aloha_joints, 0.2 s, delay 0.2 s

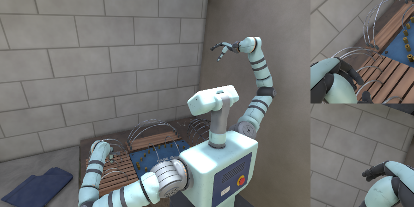R joints 137 98 -60 90 -118 99 -160, 378 -351 688, 62 35 -70, 78 -28 55, 81, tips 13 -10 103, 18 89 104, 3 90 105. L joints 21 67 -7 113 96 -78 33, 467 316 122, 0 -14 -99, -92 38 -5, 6, tips 14 -26 90, 15 -53 91, 6 -36 62. Torso joints 290. Base. Camera -331 513 827, 78 -48 -40, -53 -85 0
[0.370, 1.171, -0.122, 1.971, 1.672, -1.364, 0.577, 0.08, 0.014, -0.026, 0.090, 0.015, -0.053, 0.091, 0.006, -0.036, 0.062, 2.384, 1.702, -1.048, 1.571, -2.054, 1.724, -2.787, 1.00, 0.013, -0.010, 0.103, 0.018, 0.089, 0.104, 0.003, 0.090, 0.105, 0.290, 0.000, 0.000, 0.000]

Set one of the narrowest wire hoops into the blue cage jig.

[0.275, 1.133, -0.132, 1.976, 1.450, -1.298, 0.733, 0.08, 0.014, -0.025, 0.090, 0.015, -0.053, 0.091, 0.005, -0.036, 0.062, 2.384, 1.702, -1.049, 1.571, -2.055, 1.724, -2.787, 1.00, 0.013, -0.010, 0.103, 0.018, 0.089, 0.104, 0.003, 0.090, 0.105, 0.290, 0.000, 0.000, 0.000]
